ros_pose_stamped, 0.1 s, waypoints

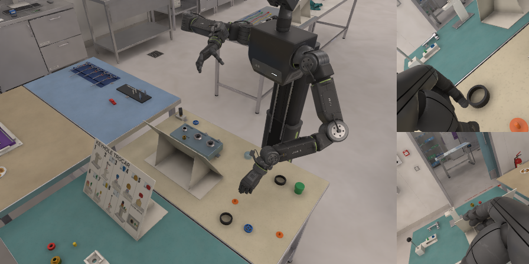R 440 -42 582, 28 85 -45, 92 -37 -11, 81, tips 13 -10 103, 18 89 104, 3 90 105, -11 90 102, -24 88 86. L 509 294 128, 7 -12 -99, -99 -12 -5, 12, tips 12 -22 105, 13 -56 105, 5 -37 62, -8 -34 56, -18 -33 50. Base. Camera 1136 841 1154, -44 -63 -64, -81 59 -2
right_pose: {position: {x: 0.4396, y: -0.0418, z: 0.5820}, orientation: {x: -0.722, y: -0.454, z: -0.404, w: 0.332}}
right_gripper: {position: 0.0806}
right_thumb: {thumb_x: 0.0125, thumb_y: -0.0104, thumb_z: 0.1033}
right_index: {index_x: 0.0178, index_y: 0.0890, index_z: 0.1043}
right_middle: {middle_x: 0.0033, middle_y: 0.0896, middle_z: 0.1053}
right_ring: {ring_x: -0.0105, ring_y: 0.0899, ring_z: 0.1022}
right_little: {little_x: -0.0236, little_y: 0.0879, little_z: 0.0858}
left_pose: {position: {x: 0.5095, y: 0.2936, z: 0.1277}, orientation: {x: 0.746, y: -0.662, z: 0.064, w: 0.023}}
left_gripper: {position: 0.0117}
left_thumb: {thumb_x: 0.0122, thumb_y: -0.0222, thumb_z: 0.1046}
left_index: {index_x: 0.0130, index_y: -0.0563, index_z: 0.1053}
left_middle: {middle_x: 0.0053, middle_y: -0.0368, middle_z: 0.0620}
left_ring: {ring_x: -0.0080, ring_y: -0.0337, ring_z: 0.0557}
left_little: {little_x: -0.0176, little_y: -0.0328, little_z: 0.0497}
base: {forward: 0.0000, left: 0.0000, turn_left: 0.000}

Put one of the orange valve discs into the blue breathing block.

right_pose: {position: {x: 0.4398, y: -0.0423, z: 0.5818}, orientation: {x: -0.722, y: -0.454, z: -0.404, w: 0.331}}
left_pose: {position: {x: 0.5089, y: 0.2907, z: 0.1147}, orientation: {x: 0.756, y: -0.627, z: 0.152, w: 0.110}}
left_gripper: {position: 0.0111}
left_thumb: {thumb_x: 0.0124, thumb_y: -0.0227, thumb_z: 0.1046}
left_index: {index_x: 0.0129, index_y: -0.0565, index_z: 0.1053}
left_middle: {middle_x: 0.0053, middle_y: -0.0368, middle_z: 0.0621}
left_ring: {ring_x: -0.0080, ring_y: -0.0337, ring_z: 0.0558}
left_little: {little_x: -0.0181, little_y: -0.0329, little_z: 0.0489}
base: {forward: 0.0001, left: -0.0006, turn_left: 0.000}
